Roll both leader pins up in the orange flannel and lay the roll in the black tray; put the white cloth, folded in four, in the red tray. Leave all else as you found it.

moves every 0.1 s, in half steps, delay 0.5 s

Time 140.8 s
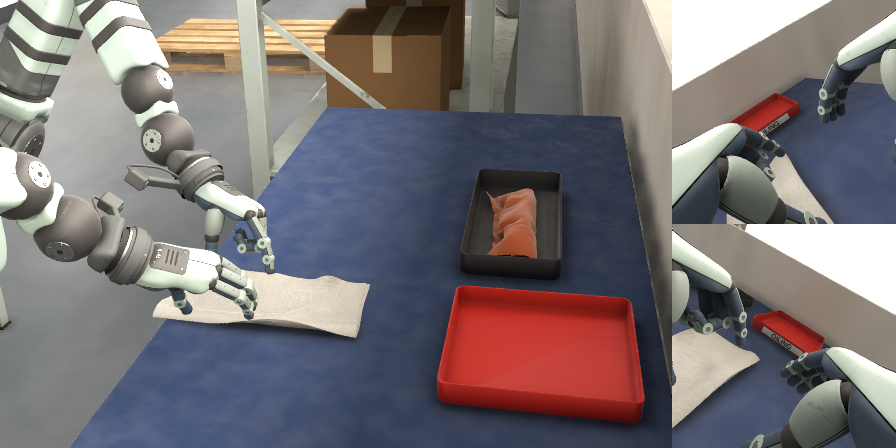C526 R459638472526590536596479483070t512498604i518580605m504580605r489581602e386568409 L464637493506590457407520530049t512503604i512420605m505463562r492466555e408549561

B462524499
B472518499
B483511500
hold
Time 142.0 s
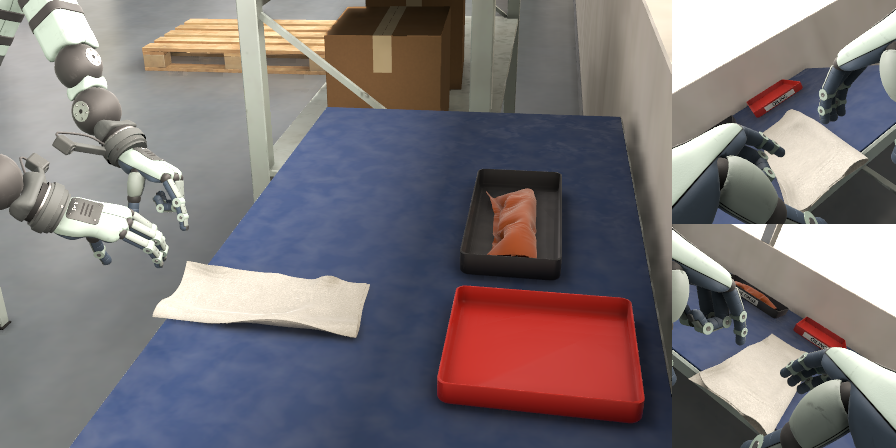C526 R428638503525590536596480483070t512498604i518580605m504580605r489581602e354568442 L433637525506590457407521530049t512503604i512420605m505463562r492466555e377549594

hold
hold
Rt500499500i499502500m500493499r500498500
Rt500496500i497505500m500477491r500483497
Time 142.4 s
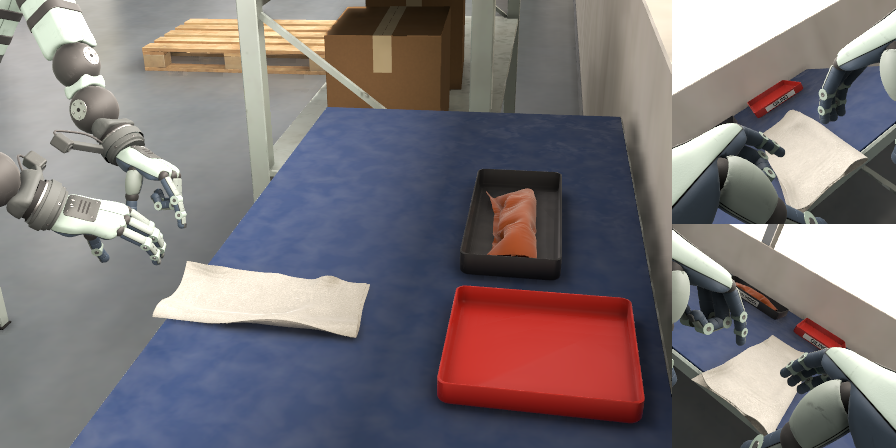C526 R428637504525590535596479483070t512498604i518580605m504580605r489581602e354568442 L433637525506590457407521530049t512503604i512420605m505463562r492466555e377549594

Rt500493499i496507499m501461474r501461482
Rt500493499i496506499m501465463r502457462
Rm502480470r502472459
Rr501490474
Rm500498494
Rm500500496r500500495
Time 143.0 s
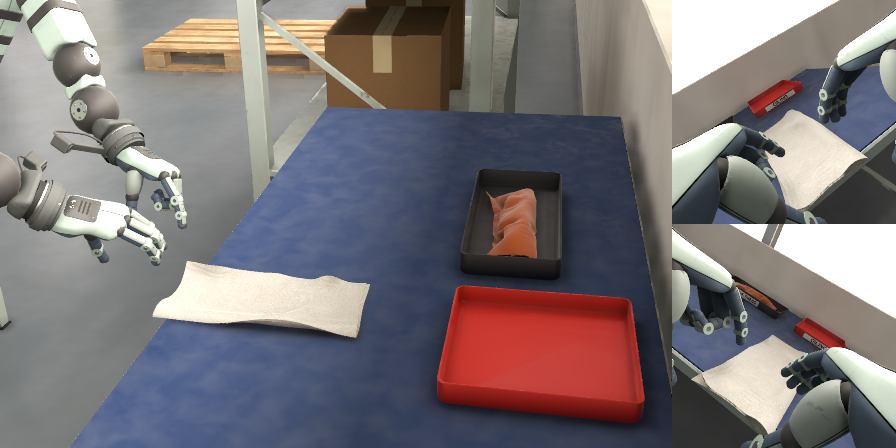C526 R428637504525590535596480483067t512495604i516585605m504565601r489570601e354568442 L433637525506590457407521530049t512503604i512420605m505463562r492466555e377549594

R500502500501500497500t500502501i500498501 L500502500499500498500
R504514502498500489500t500504501i500495501m500500498 L503514498498500489500
R508528502494500480500t500504501 L508528497495500479500
R514538503494500473500t500505501i500495500 L511540495492500474500
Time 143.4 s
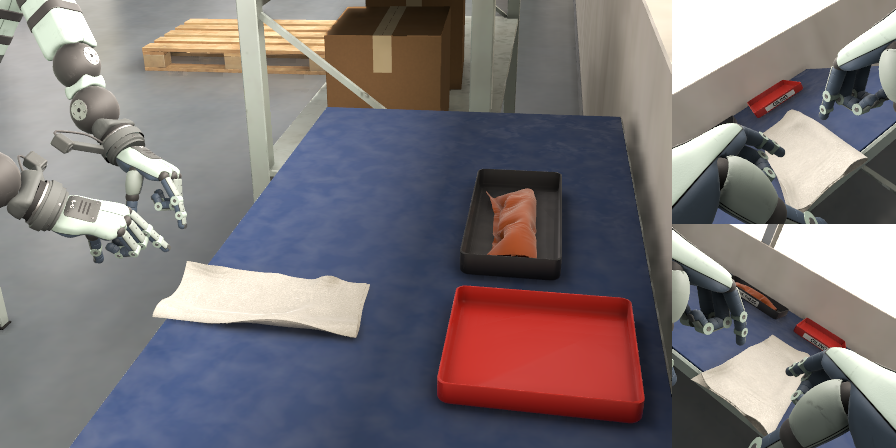C526 R428637504525590535596480483060t512490603i513588604m505537567r491534560e354568442 L433637525506590457407521530049t512503604i512420605m505463562r492466555e377549594

R515544504494500470500 L515546494491500470500
R516544506493498468500i500499500 L514546493491502470500
R515542504493498468500 L513544494491502470500
R513538501494502473500t500501500 L513538498492500474500
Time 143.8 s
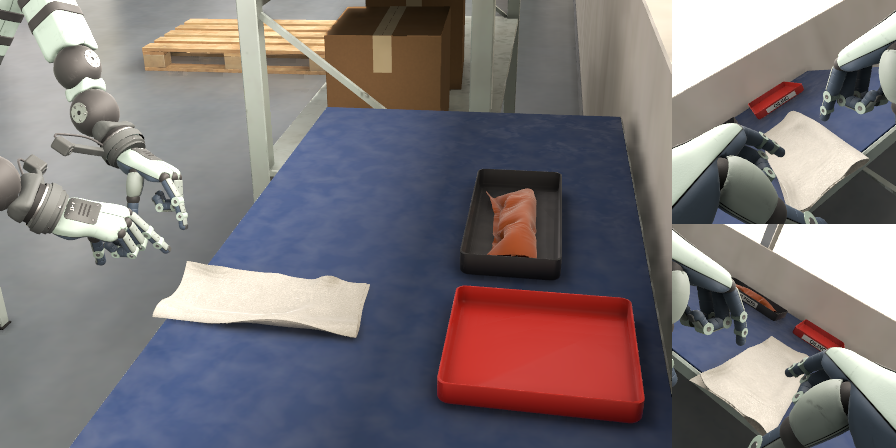C526 R429639504530589534595474483056t512492604i513584605m505537563r491534556e357570442 L434639525511589456408526530049t512503604i512420605m505463562r492466555e381551592

R514532500495502479500i500498500 L515532497494498480500
R524526496498500487500t500505501i500491501m500500499r500500499 L524528496497498488500
R533522492t500499499i500501500m500500499r501500500 L533524492498500494500
R539512493t500500499i500503500m500501500r501500500 L538512489
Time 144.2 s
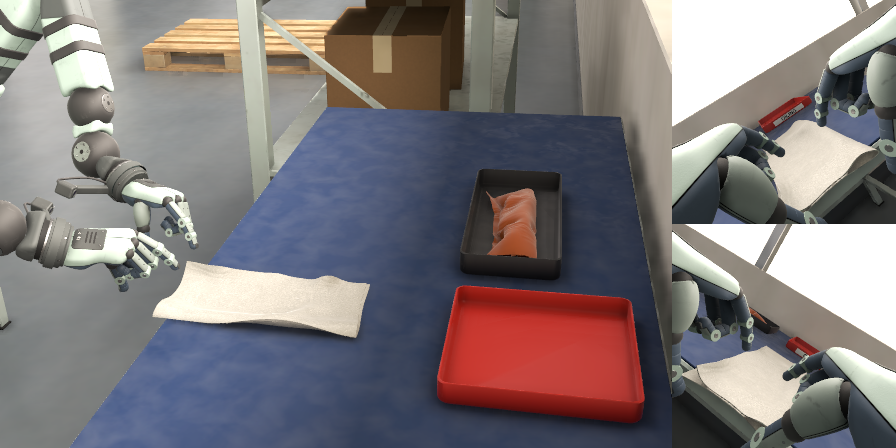C526 R432648505547583530588455486050t512496605i513580605m505536563r491534556e363578442 L437648523527583451416545529049t512503604i512420605m505463562r492466555e392560591

R538502491t500499499m500500501r500500501 L537502490
R523496494 L520498494
L504498499
hold
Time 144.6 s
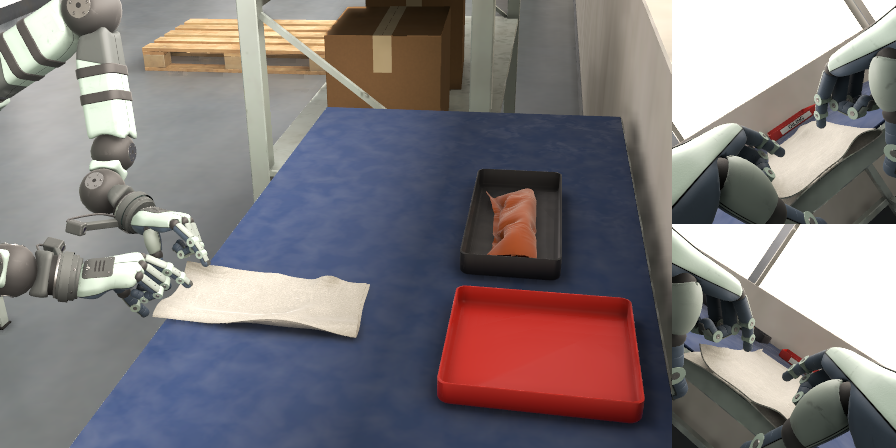C526 R438656504560576527580442487045t512499605i513576606m505536562r491534555e370588444 L443656522540576449423558526049t512503604i512420605m505463562r492466555e404576589

Lt500499500
Rt500502500 Li500502500
R496496501t500505500i500496500 L496496501i500506500
R492494503t500505500 L491494501t500499500
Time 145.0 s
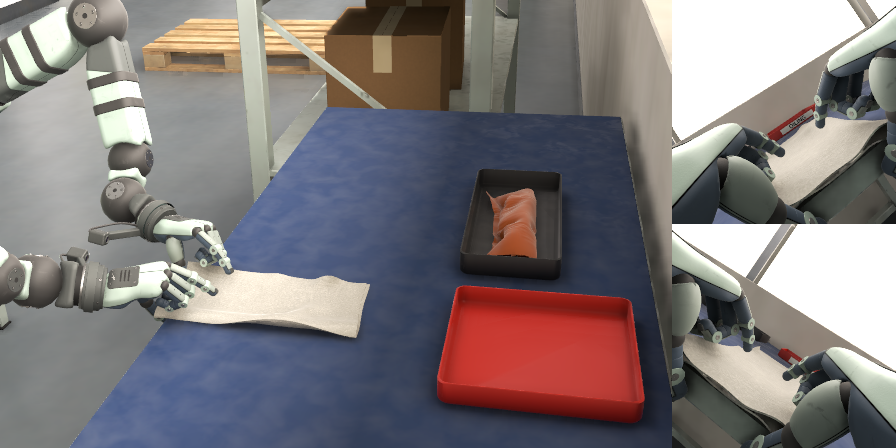C526 R445658502560576527580441487048t512498604i513581606m505537563r492534556e371589445 L449657520540575448423559526049t512503604i512420605m505463562r492466555e404577588

R491492501t500505500 L491494501i500506500
R491494501t500505500i500497500 L492494503i500506500
R491494501t500505500i500497500 L492494503t500501500i500506500
R492494503t500504500i500497500 L492494503i500506500
R494494502t500504500i500497500 L492494503i500505500
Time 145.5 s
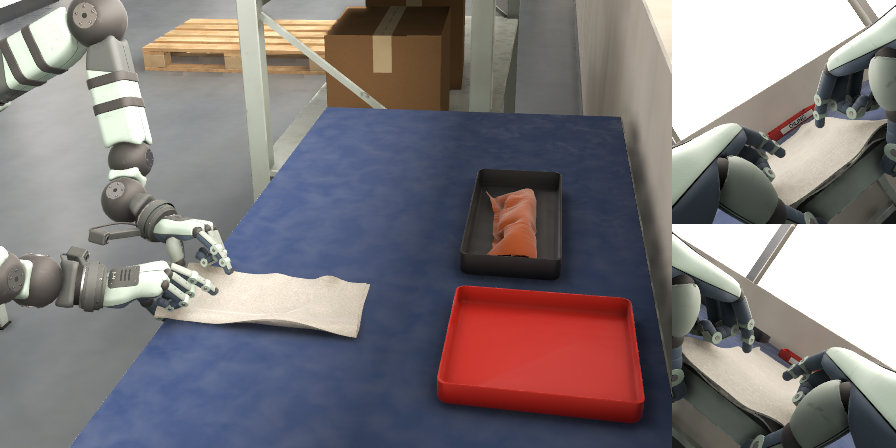C526 R444657502560576527580442487046t513500604i513580606m505536563r492534556e371589445 L449657521540575448423559526048t512503604i512422605m505463562r492466555e404577588

R493494500t500503500i500497500 L492494503i500505500
R491494501t500504500i500497500 L492494503i500505500
R491494501t500504500i500497500 L492494503i500505500
R494494502t500504500i500496500 L494494502i500505500
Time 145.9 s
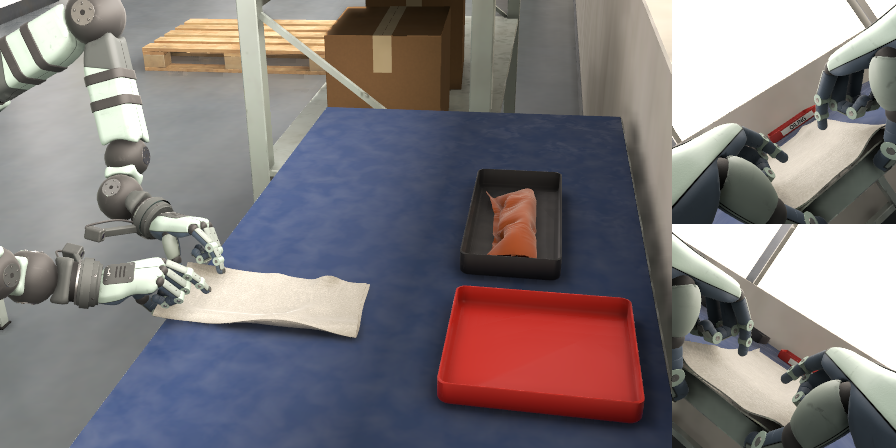C526 R443656503560575527580441487037t513506604i513575606m505536563r492534556e370588444 L448656521540575448423559526043t512503604i512431605m505463562r492466555e404576589

R494494502t500503500e497504492 L494494502i500505500
R494494502t500504500i500496500 L494494502i500505500
R494496499i500495500 L495494503i500505500
R496496501t500504500 Li500505500
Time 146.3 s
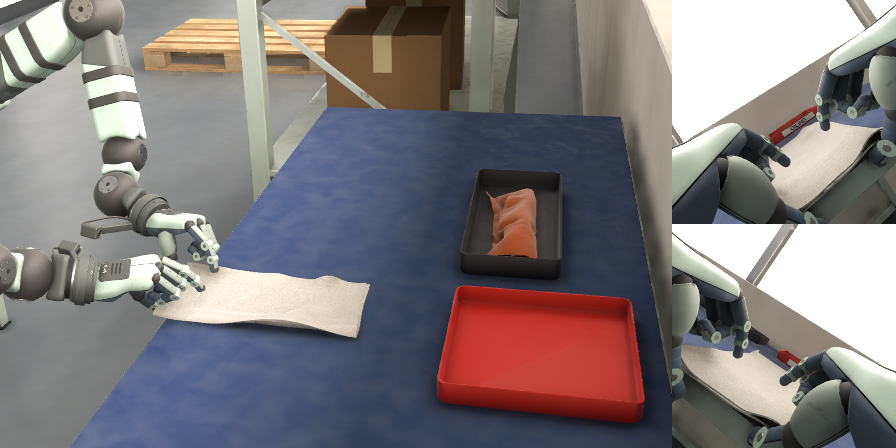C526 R441655503560576527580441487031t512510604i513571606m505536563r492534556e369587444 L446655521540575448423559526041t512503604i512437605m505463562r492466555e403575590

R498496501t500504500i500495500 Li500505500
Ri500494500 L498498501i500505500
R499498498t500504500i500494500 Li500505500
Rt500504500i500494500 Li500505500
